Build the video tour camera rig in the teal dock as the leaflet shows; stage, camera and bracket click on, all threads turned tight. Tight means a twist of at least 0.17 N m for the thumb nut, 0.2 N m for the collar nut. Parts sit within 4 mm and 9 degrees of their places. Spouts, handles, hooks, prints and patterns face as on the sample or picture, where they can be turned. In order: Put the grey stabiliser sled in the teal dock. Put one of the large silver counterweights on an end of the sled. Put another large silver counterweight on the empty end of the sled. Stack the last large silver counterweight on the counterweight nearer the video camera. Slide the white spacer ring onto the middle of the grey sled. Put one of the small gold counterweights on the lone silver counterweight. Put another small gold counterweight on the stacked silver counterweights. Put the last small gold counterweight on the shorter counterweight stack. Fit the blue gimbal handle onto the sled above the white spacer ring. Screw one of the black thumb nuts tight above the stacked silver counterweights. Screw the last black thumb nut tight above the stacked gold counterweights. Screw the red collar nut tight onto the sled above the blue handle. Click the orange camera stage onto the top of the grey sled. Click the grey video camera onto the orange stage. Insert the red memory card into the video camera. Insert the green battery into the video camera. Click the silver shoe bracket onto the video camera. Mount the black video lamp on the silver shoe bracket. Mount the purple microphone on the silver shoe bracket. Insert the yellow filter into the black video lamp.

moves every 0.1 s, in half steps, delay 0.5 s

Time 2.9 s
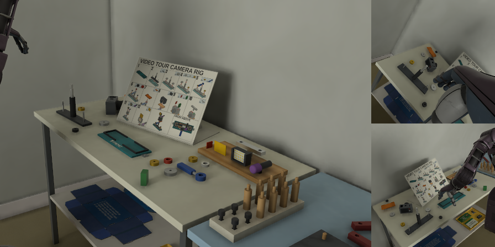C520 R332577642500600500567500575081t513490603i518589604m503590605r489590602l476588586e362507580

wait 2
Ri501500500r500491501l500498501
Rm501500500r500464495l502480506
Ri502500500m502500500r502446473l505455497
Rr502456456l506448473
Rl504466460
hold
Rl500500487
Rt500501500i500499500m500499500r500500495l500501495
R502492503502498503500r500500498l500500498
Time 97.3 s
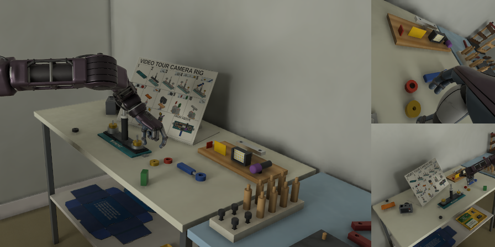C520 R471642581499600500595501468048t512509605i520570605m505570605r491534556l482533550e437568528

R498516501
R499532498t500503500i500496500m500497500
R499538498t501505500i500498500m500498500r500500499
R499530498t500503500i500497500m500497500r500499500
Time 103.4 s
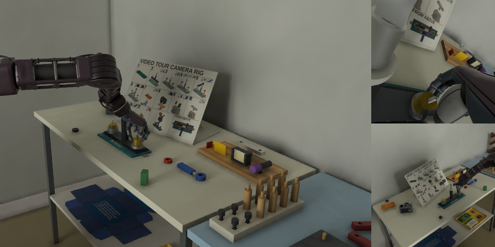C520 R454646606500600499599500513027t512519605i520559605m505558605r492536547l482535543e434569544

Rt500492500i500509500m500509500r500500501l500500501
Rt500493500i500507500r500499505l501498504
Rt500496500m500505500r500499504l500499503
Rl501498505
R498492501r500498503
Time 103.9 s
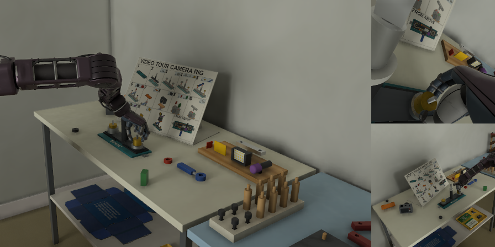C520 R454646606500600499599500513030t512518605i520560606m505559605r492536547l482535543e434569544

R498480501r500498503l500499503
R508466490
R524460474r500500502l500500501
R546470456
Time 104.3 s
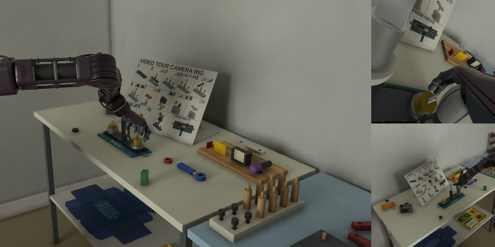C520 R454646606500600499599500513044t512511605i520568606m505568605r492535550l482534545e434569544

R566488439500498500500
R579502429t501499500i500501500m500501500r500501501l500500501
R581508426
R581508426m500501500
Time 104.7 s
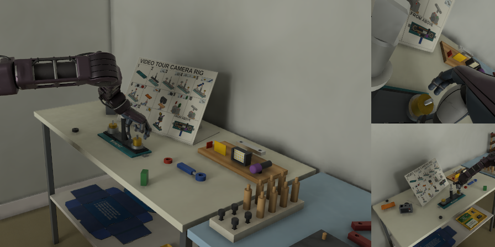C520 R455643606500600500599500512045t512511605i520568606m505568605r492533553l482532549e435567543

R582508423t500499500
R580508424i500501500m500501500
R581508426e500526449
R581508426502498499500t500499500i500501500m500501500
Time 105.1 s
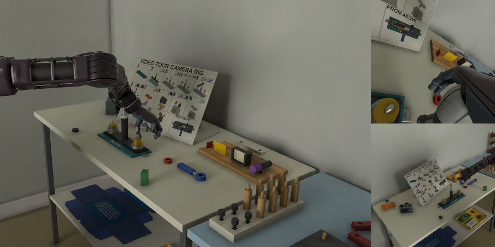C520 R466640595500600500599500513045t512511605i520568606m505568605r492533555l482532550e437566531

R582510423m500501500
R581512426t500498500i500501500m500501500
R580514427
R570518434i500501500m500501500
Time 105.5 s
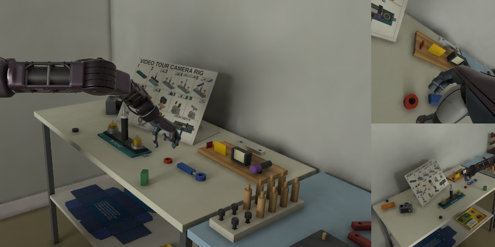C520 R483642580499600500599501513047t513510605i520569606m505569605r492534555l482532550e437569519

R555522451
R534518470
R513510487
hold
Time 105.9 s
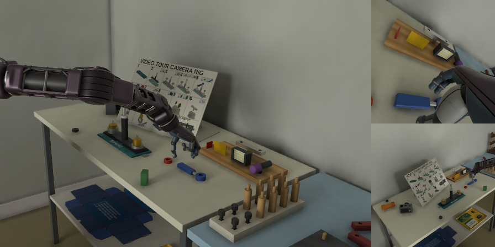C520 R499644565499600501599501514048t513509605i520570606m505570605r492534555l482532550e437573513

hold
hold
hold
R497516502
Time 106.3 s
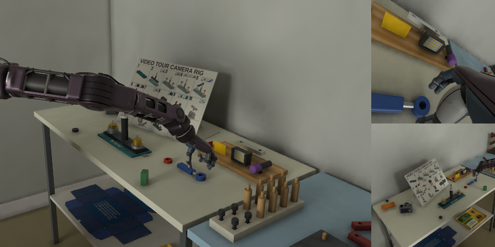C520 R511648555500600501599500514050t513508605i520570606m505571605r492534555l482532550e437577515

R497532502497500499500t500504500i500496500m500496500
R497538502t500506500i499497500m500497500l500500499
R497530499t500503500i500497500m500497500l501500500
R497516499t500508499i499496499m500496499l500500499
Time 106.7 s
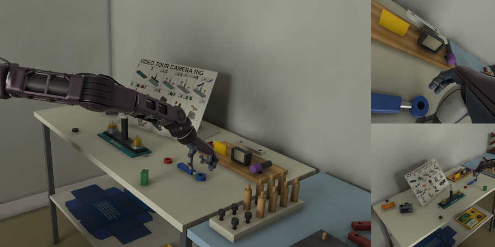C520 R511649554500600501599500514050t513508605i520570606m505571605r492534555l482532550e437578515

Rt500499500i500499500m500499500l501500500
Rt500499500
Rt500503500i500495500m500496500
Ri500495500
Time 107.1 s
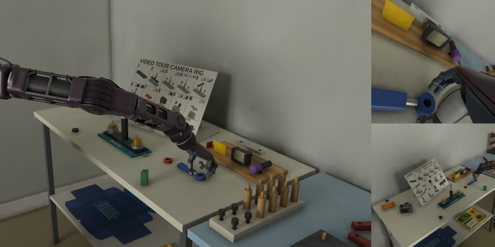C520 R511655554500600499599500514044t513512605i520568606m505568605r492534555l482532550e437581518

Ri500495500m500495500
Rt500504500i500495500m500495500
Rt500504500i500495500m500496500
Rt500499500i500499500m500498500
Rt500509498i500496499m500497499r500500499
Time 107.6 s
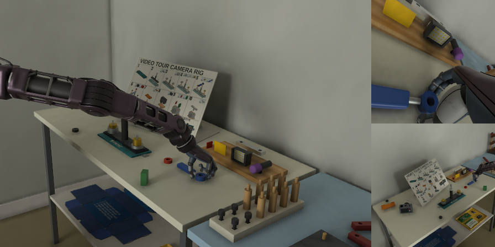C520 R511656554500600499599500514040t513513605i520565606m505566605r492534555l483533550e436582519

Rt501518496i499492498m500493498r500500498l500500498
Rt502525492i499488496m500490496r500500497
Rt502523493l500500498
Rt502524493i498487497m500488496r500500498l500500498
Rt501516496i498491498m500491497r500500498
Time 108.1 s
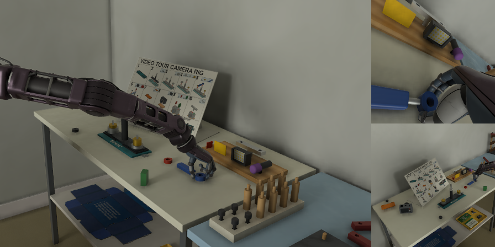C520 R511656554500600499599500514031t513516605i520560606m505560605r492534555l483533550e436582519

Rr500500498l501500498
Rt502517496i499491498m500492498r500500498l501501498
Rr499500498
R496496500
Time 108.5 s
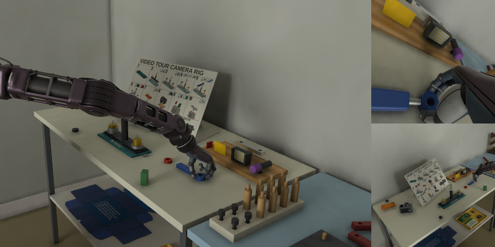C520 R511656554500600499599500514028t513519604i520559605m505560605r492534553l483533548e436582519

R496482500r500501498l500500498
R493464504500498500500
R474444518503488501500
R451434534503476501500r499501499l500501499
R431432548503468501500t502518495i499490498m499491497
R422438556504464502500t502521494i499489497m499490496
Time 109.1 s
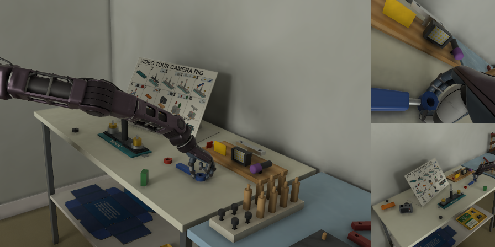C520 R511656554500600499599500514028t513518604i520559605m505559605r492534550l483534545e436582519

R418440561504460502500t502523493i498488497m500489496r500501499l499501500
R418442561504458502500t502524492e492476472
R418446561504458502500e494476483
R419452560505460504500
